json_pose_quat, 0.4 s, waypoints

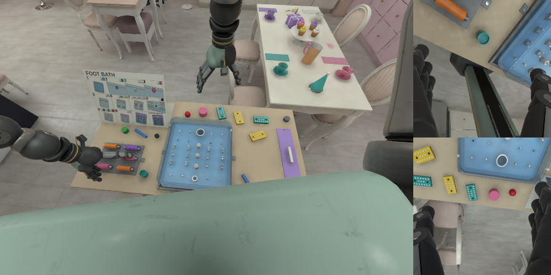R 550 -105 383, 0 0 -100, 0 100 0, 126, tips 0 -75 145, 23 74 147, 0 74 147, -23 74 147. L 344 340 203, 4 -27 -96, 31 -91 27, 126, tips 0 76 145, 23 -74 147, 0 -74 147, -23 -74 147. Base. Camera 119 -6 784, 46 -6 -88, -12 -99 0
{"right": {"position": [0.550, -0.105, 0.383], "rotation": [0.001, 0.000, -1.000, 0.001], "gripper": 0.126, "thumb": [0.000, -0.075, 0.145], "index": [0.023, 0.074, 0.147], "middle": [0.000, 0.074, 0.147], "ring": [-0.023, 0.074, 0.147]}, "left": {"position": [0.344, 0.340, 0.203], "rotation": [0.138, 0.977, 0.160, -0.005], "gripper": 0.126, "thumb": [0.000, 0.076, 0.145], "index": [0.023, -0.074, 0.147], "middle": [0.000, -0.074, 0.147], "ring": [-0.023, -0.074, 0.147]}, "base": [0.000, 0.000, 0.000]}

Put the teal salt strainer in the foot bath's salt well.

{"right": {"rotation": [0.000, 0.000, -1.000, 0.000]}, "left": {"position": [0.343, 0.271, 0.174], "rotation": [0.078, 0.997, -0.021, -0.013]}}
